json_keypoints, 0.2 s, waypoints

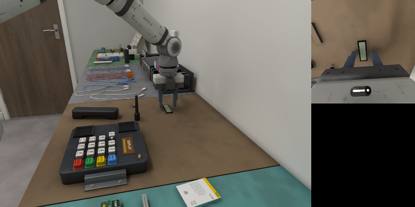R 722 119 24, 0 0 -100, 96 -27 0, 46. Base. Camera 370 -506 339, 39 83 -40, 90 -43 0
{"arm": {"points": [721.0, 119.2, 143.8, 689.8, 128.2, 23.7, 753.3, 110.7, 23.9]}, "base": [0.0, 0.0, 0.000]}

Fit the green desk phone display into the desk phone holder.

{"arm": {"points": [720.1, 118.3, 134.4, 688.9, 127.3, 14.3, 752.4, 109.8, 14.6]}, "base": [-0.3, 0.0, 0.000]}
